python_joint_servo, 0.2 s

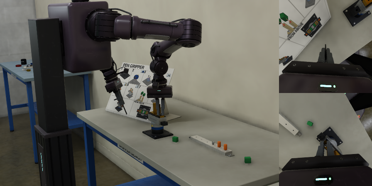R joints 82 25 -108 108 -72 -13 119, 372 -64 115, 0 0 -100, -80 61 0, 9. L joints 79 84 -120 133 -36 -25 -100, 320 235 110, 25 -23 -94, -65 -76 1, 5. Torso joints 830. Base. Camera -551 -1636 621, 45 86 -22, 88 -47 -5
right.servo_j([1.438, 0.440, -1.877, 1.883, -1.261, -0.226, 2.077])
right.gripper.move(0.009)
left.servo_j([1.377, 1.472, -2.097, 2.318, -0.621, -0.441, -1.747])
left.gripper.move(0.005)
torso.move(0.830)
base.move(0.000, 0.000, 0.000)

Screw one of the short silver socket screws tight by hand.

right.servo_j([1.439, 0.440, -1.876, 1.881, -1.262, -0.222, 2.076])
right.gripper.move(0.024)
left.gripper.move(0.000)
